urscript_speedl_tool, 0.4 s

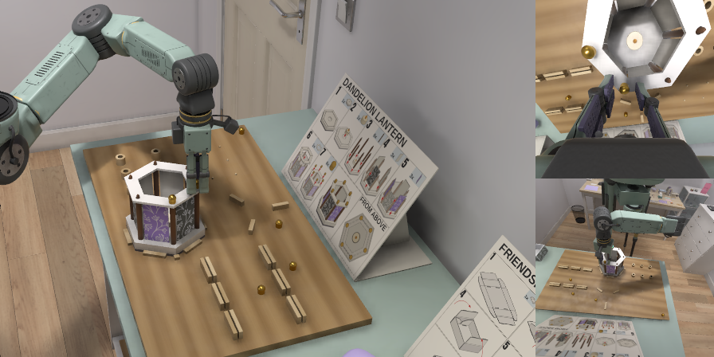R -104 882 1226, 0 100 1, -19 -1 98, 35. Base. Camera 1054, 3 58 81, 100 -5 0

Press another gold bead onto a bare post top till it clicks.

speedl(in_tool([-0.015, 0.002, -0.042, 0.00, 0.00, 0.00]), a=5)
rq_move(182)
set_base([0.000, 0.000, 0.000])
